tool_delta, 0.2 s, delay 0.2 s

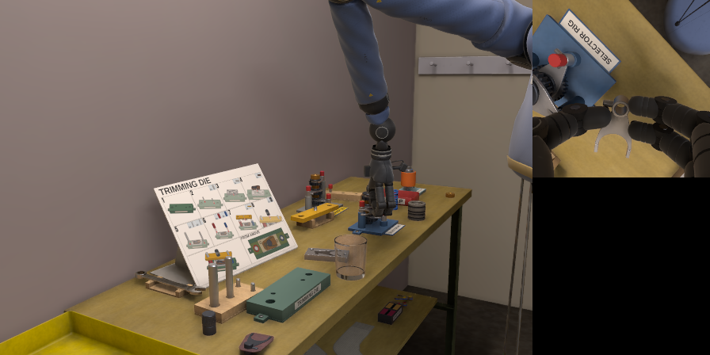R 334 486 1656, -1 99 12, 14 12 -98, 17, tips 0 -22 159, 15 16 159, -15 19 160. Base. Camera 573, -1 22 98, 100 3 0

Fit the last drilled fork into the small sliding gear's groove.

R528406451513501438485t500506497i500497499m500496498 B500500500
